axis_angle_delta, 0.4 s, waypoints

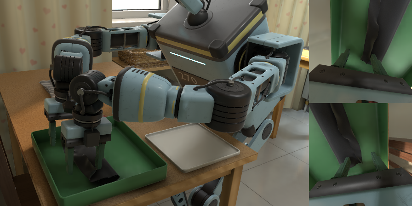R 626 -17 47, 10 0 -99, 99 -12 10, 63. L 640 129 46, 10 0 -99, -99 13 -10, 63. Base. Camera 919 730 506, -58 -71 -40, -78 62 5

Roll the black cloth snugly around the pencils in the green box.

right position: 1.1 -0.1 -0.7; rotation: -0.40 -0.91 0.05 0.2; gripper: 5.3
left position: 1.2 -0.1 -0.7; rotation: 0.36 -0.93 -0.05 0.1; gripper: 5.3
base: 0.0 0.0 0.0
